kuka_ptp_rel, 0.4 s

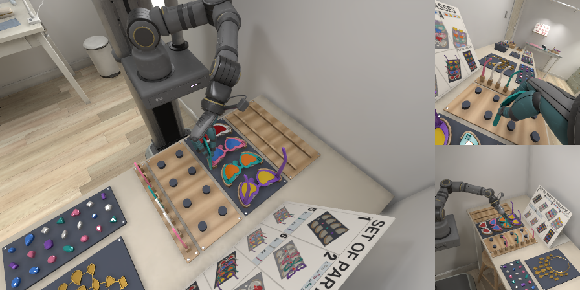R joints -72 79 -88 108 55 47 76, 533 -24 970, 43 -1 -90, -2 -100 0, 0, tips 13 32 105, 14 44 106, 6 37 55. Torso joints 584. Base. Camera 799 -150 1434, -50 29 -82, 52 85 -2

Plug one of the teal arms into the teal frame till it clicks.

PTP_REL {A1 -3.43, A2 4.12, A3 -0.65, A4 -12.83, A5 -4.25, A6 10.78, A7 14.68}
GRIP(0.3)
